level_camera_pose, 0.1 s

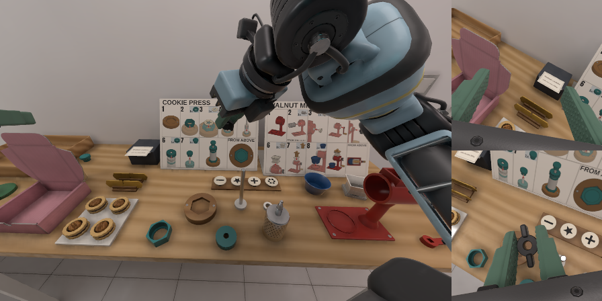R 1 126 306, -38 74 55, 82 -1 57, 21. L -375 93 219, -38 34 86, 92 0 40, 80. Base. Camera 434, 0 55 83, 100 0 0
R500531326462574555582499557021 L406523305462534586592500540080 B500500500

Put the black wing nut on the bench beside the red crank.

R500531326462574555582499557000 B471465487
